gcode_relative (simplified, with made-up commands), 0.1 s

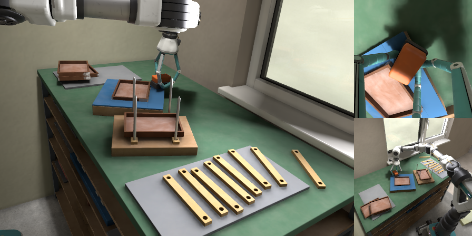R 454 -625 857, 6 8 -100, -90 -42 -8, 37, tips 0 -40 198, 5 17 194, -5 17 194. Base. Camera -721 -491 1290, 88 -16 -44, -13 -99 8

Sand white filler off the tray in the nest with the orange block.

G91 G1 X8.3 Y-9.0 Z0.6 A0.0 B0.0 C0.0 S21.5
